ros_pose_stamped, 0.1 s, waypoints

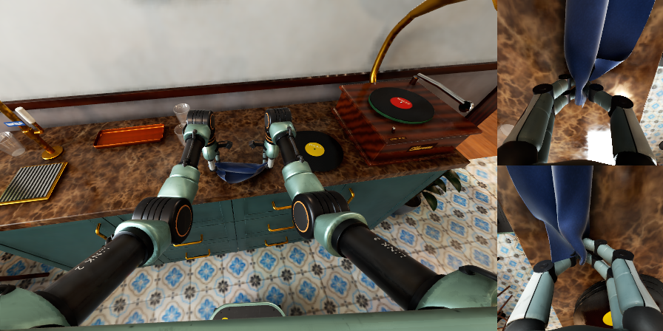R 638 -100 928, 4 5 -100, 100 0 4, 0, tips 0 -4 146, 12 10 147, -12 8 148. L 638 111 927, 4 -5 -100, -100 0 -4, 0, tips 0 10 145, 12 -3 146, -12 -4 146. Base. Camera 131 -3 1559, 62 -2 -78, -4 -100 0
right_pose: {position: {x: 0.6379, y: -0.1000, z: 0.9278}, orientation: {x: -0.705, y: -0.708, z: -0.033, w: 0.004}}
right_gripper: {position: 0.0000}
right_thumb: {thumb_x: 0.0000, thumb_y: -0.0040, thumb_z: 0.1463}
right_index: {index_x: 0.0115, index_y: 0.0102, index_z: 0.1466}
right_middle: {middle_x: -0.0115, middle_y: 0.0075, middle_z: 0.1476}
left_pose: {position: {x: 0.6382, y: 0.1113, z: 0.9269}, orientation: {x: 0.707, y: -0.707, z: 0.032, w: 0.006}}
left_gripper: {position: 0.0000}
left_thumb: {thumb_x: 0.0000, thumb_y: 0.0097, thumb_z: 0.1455}
left_index: {index_x: 0.0115, index_y: -0.0033, index_z: 0.1465}
left_middle: {middle_x: -0.0115, middle_y: -0.0040, middle_z: 0.1459}
base: {forward: 0.0000, left: 0.0000, turn_left: 0.000}

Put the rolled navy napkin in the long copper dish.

right_pose: {position: {x: 0.6381, y: -0.1002, z: 0.9285}, orientation: {x: -0.705, y: -0.708, z: -0.032, w: 0.004}}
right_thumb: {thumb_x: 0.0000, thumb_y: 0.0096, thumb_z: 0.1395}
right_index: {index_x: 0.0115, index_y: 0.0019, index_z: 0.1438}
right_middle: {middle_x: -0.0115, middle_y: -0.0036, middle_z: 0.1426}
left_pose: {position: {x: 0.6378, y: 0.1113, z: 0.9275}, orientation: {x: 0.707, y: -0.707, z: 0.032, w: 0.006}}
left_thumb: {thumb_x: 0.0000, thumb_y: -0.0014, thumb_z: 0.1409}
left_index: {index_x: 0.0115, index_y: 0.0054, index_z: 0.1426}
left_middle: {middle_x: -0.0115, middle_y: 0.0029, middle_z: 0.1432}
base: {forward: 0.0006, left: -0.0001, turn_left: 0.000}
